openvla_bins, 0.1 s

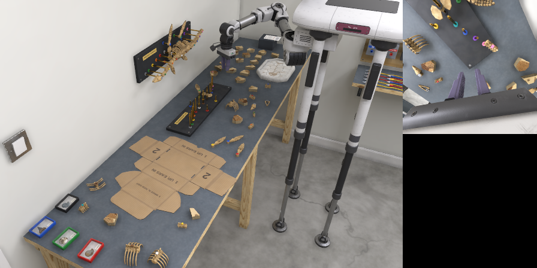R 140 -386 2036, 0 81 59, -59 -47 65, 25. Base. Camera 1062, -1 -80 -60

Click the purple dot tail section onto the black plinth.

143 120 142 128 131 131 57 128 128 128
